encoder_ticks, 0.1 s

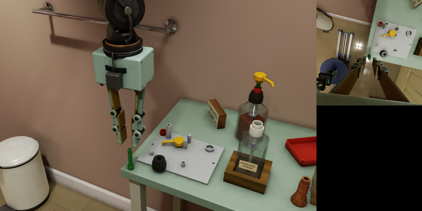R joints -48 40 110 0 30 -46, 516 543 108, 0 0 -100, 100 8 0, 28. Torso joints 164. Camera 872 -13 600, -37 77 -52, 90 43 0
1500,2506,3297,2047,2389,1522,28,164

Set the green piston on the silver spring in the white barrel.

1500,2509,3297,2047,2387,1522,28,164
